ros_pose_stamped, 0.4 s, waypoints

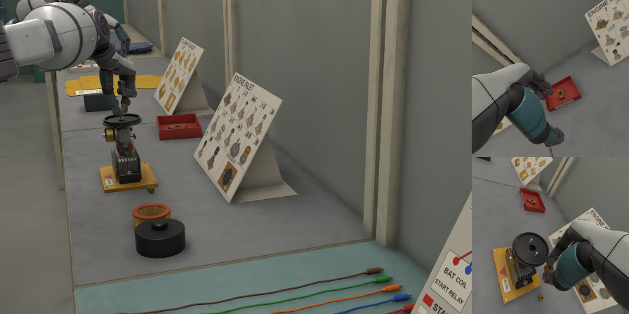R 583 -161 233, 0 1 -100, 75 66 0, 4, tips 22 41 153, 24 74 155, 9 55 79. L 613 336 306, 0 1 -100, -100 5 0, 80, tips 21 -8 153, 34 -108 155, 9 -108 154. Base. Camera 382 -1827 628, 28 91 -31, 95 -31 -3
right_pose: {position: {x: 0.5826, y: -0.1608, z: 0.2334}, orientation: {x: -0.410, y: -0.912, z: -0.002, w: 0.001}}
right_gripper: {position: 0.0035}
right_thumb: {thumb_x: 0.0216, thumb_y: 0.0408, thumb_z: 0.1527}
right_index: {index_x: 0.0243, index_y: 0.0741, index_z: 0.1549}
right_middle: {middle_x: 0.0087, middle_y: 0.0552, middle_z: 0.0786}
left_pose: {position: {x: 0.6135, y: 0.3363, z: 0.3058}, orientation: {x: -0.690, y: 0.724, z: 0.003, w: 0.000}}
left_gripper: {position: 0.0796}
left_thumb: {thumb_x: 0.0211, thumb_y: -0.0082, thumb_z: 0.1533}
left_index: {index_x: 0.0336, index_y: -0.1082, index_z: 0.1545}
left_middle: {middle_x: 0.0091, middle_y: -0.1083, middle_z: 0.1544}
base: {forward: 0.0000, left: 0.0000, turn_left: 0.000}

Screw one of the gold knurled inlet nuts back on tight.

right_pose: {position: {x: 0.5932, y: -0.0721, z: 0.2429}, orientation: {x: -0.361, y: -0.932, z: 0.000, w: 0.005}}
right_gripper: {position: 0.0000}
right_thumb: {thumb_x: 0.0237, thumb_y: 0.0533, thumb_z: 0.1496}
right_index: {index_x: 0.0259, index_y: 0.0616, index_z: 0.1509}
right_middle: {middle_x: 0.0086, middle_y: 0.0552, middle_z: 0.0785}
left_pose: {position: {x: 0.6145, y: 0.3368, z: 0.3053}, orientation: {x: -0.690, y: 0.724, z: 0.003, w: 0.000}}
left_gripper: {position: 0.0795}
left_thumb: {thumb_x: 0.0212, thumb_y: -0.0079, thumb_z: 0.1533}
left_index: {index_x: 0.0341, index_y: -0.1083, index_z: 0.1545}
left_middle: {middle_x: 0.0091, middle_y: -0.1084, middle_z: 0.1545}
base: {forward: 0.0001, left: 0.0000, turn_left: 0.000}
